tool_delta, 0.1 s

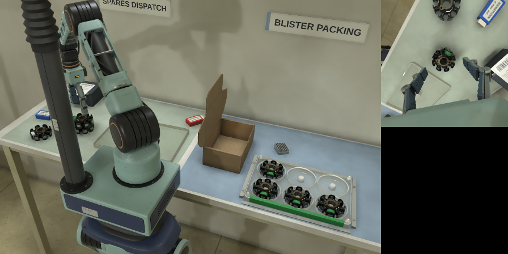R -457 780 1293, 1 100 -1, -57 1 82, 106. Base. Camera 897, 0 56 83, 100 -1 0

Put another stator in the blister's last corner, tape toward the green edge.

R500500500499500500500 B500500500
